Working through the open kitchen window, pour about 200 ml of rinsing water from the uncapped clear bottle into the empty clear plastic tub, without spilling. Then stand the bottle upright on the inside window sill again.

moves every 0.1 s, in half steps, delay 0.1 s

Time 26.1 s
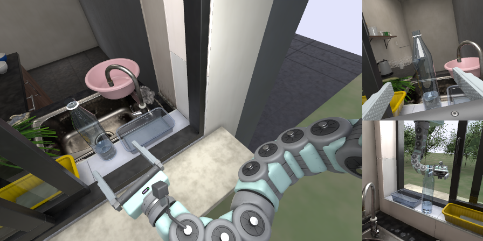C550 R453607306429500570570499571110e545616291

hold
hold
R500498500
hold
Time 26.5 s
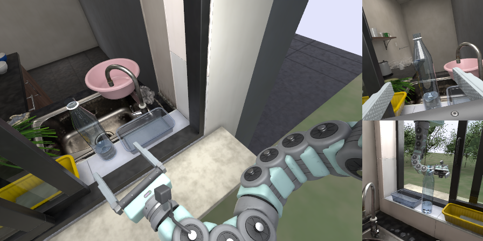C550 R454606305429500571571499571110e547617288

hold
hold
hold
hold
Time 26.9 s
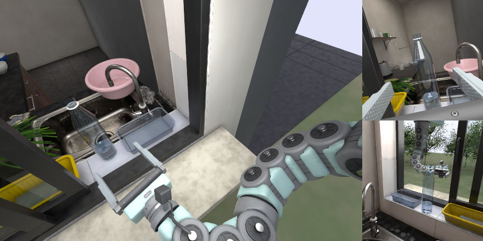C550 R454606305429499571571499570110e546617288

hold
hold
hold
hold
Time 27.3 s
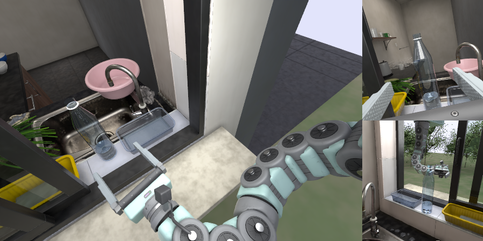C550 R454606305429499571571500571110e546617288

hold
hold
hold
hold
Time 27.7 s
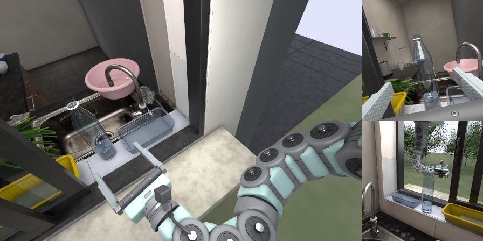C550 R454606305429499571571500571110e546617288

hold
hold
hold
hold
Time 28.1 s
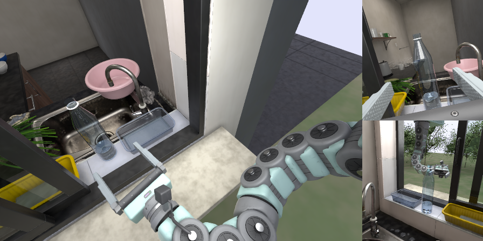C550 R454606305429499571571500571110e546617288

done
